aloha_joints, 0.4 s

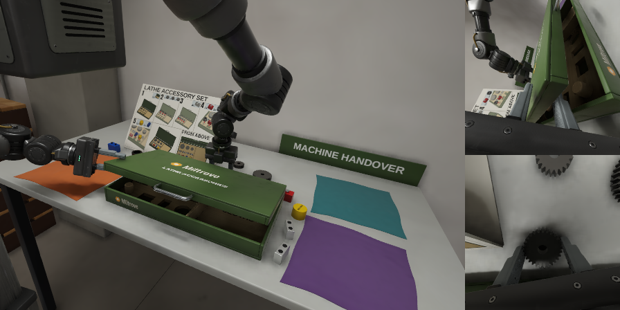R joints 50 26 -76 62 -58 -32 113, 551 -260 17, 14 -2 -99, -2 -100 2, 59. L joints -11 15 -21 94 -47 6 -80, 336 13 110, 35 -92 -17, -25 9 -96, 33. Torso joints 946. Base. Camera -266 -445 491, 89 16 -42, 22 -97 10
[-0.186, 0.269, -0.363, 1.637, -0.816, 0.097, -1.389, 0.30, 0.868, 0.454, -1.334, 1.084, -1.020, -0.562, 1.974, 0.54, 0.946, 0.000, 0.000, 0.000]

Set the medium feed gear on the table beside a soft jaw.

[-0.187, 0.269, -0.363, 1.639, -0.816, 0.096, -1.388, 0.30, 0.888, 0.481, -1.309, 1.149, -1.088, -0.578, 2.023, 0.48, 0.946, 0.000, 0.000, 0.000]
